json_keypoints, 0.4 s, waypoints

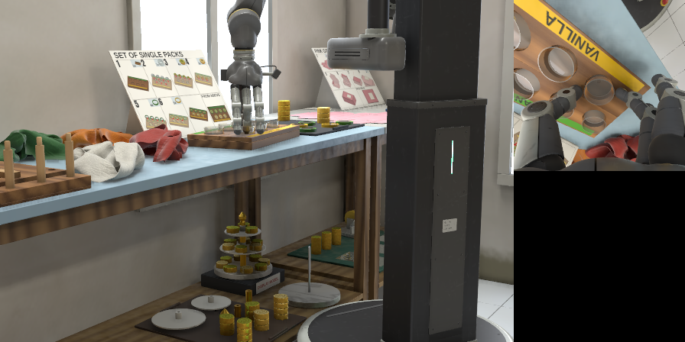R 288 347 63, 0 0 -100, -94 34 0, 59, tips 0 -42 176, 30 97 175, 0 39 178, -30 97 175. Base. Camera -1518 1248 277, 87 -45 -17, -46 -89 -1
{"arm": {"points": [287.4, 347.2, 182.6, 324.5, 333.6, 62.7, 250.7, 360.6, 62.6], "thumb": [0.0, -42.4, 175.9], "index": [30.3, 97.3, 175.0], "middle": [0.0, 39.5, 178.0], "ring": [-30.3, 97.3, 175.0]}, "base": [0.0, 0.0, 0.000]}

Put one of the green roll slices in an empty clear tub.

{"arm": {"points": [287.6, 346.8, 226.0, 334.6, 329.6, 106.1, 240.9, 363.9, 105.9], "thumb": [0.0, -52.6, 175.9], "index": [30.3, 124.0, 157.4], "middle": [0.0, 50.7, 178.0], "ring": [-30.3, 124.0, 157.4]}, "base": [-0.1, 0.0, 0.000]}
